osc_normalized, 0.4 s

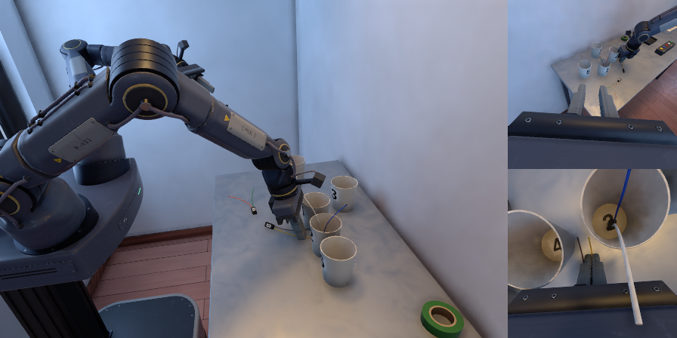R 610 -146 16, 26 -10 -96, -36 -93 0, 1. L 405 307 296, 66 -59 -47, -67 -75 1, 22. Camera 484 -724 511, 4 89 -46, 99 -10 -9

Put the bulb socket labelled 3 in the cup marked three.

[-0.069, 0.027, 0.205, -0.015, -0.064, 0.041, 1.00, 0.000, 0.000, 0.000, 0.000, 0.000, 0.000, 0.60]
